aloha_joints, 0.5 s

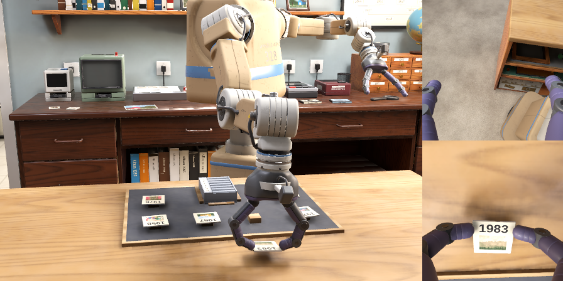R joints 29 41 42 56 16 -100 80, 278 -734 863, -1 -9 -100, -88 -48 5, 43, tips 0 -29 131, 0 30 130. L joints 84 64 -81 122 -46 -2 -172, 429 186 1023, 40 -61 -68, -78 -62 10, 126, tips 0 75 146, 0 -74 147. Torso joints 522. Base. Camera 465 -1478 1256, -35 90 -25, 93 37 0
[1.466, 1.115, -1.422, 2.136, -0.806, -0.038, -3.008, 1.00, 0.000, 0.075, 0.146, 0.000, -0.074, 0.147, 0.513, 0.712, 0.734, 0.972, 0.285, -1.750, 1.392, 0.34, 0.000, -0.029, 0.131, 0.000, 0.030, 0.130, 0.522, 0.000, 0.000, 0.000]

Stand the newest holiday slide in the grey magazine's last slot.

[1.465, 1.115, -1.422, 2.136, -0.806, -0.039, -3.008, 1.00, 0.000, 0.075, 0.146, 0.000, -0.074, 0.147, -0.018, 0.496, 0.606, 1.744, 0.527, -1.476, 1.543, 0.22, 0.000, -0.024, 0.129, 0.000, 0.024, 0.128, 0.522, 0.000, 0.000, 0.000]
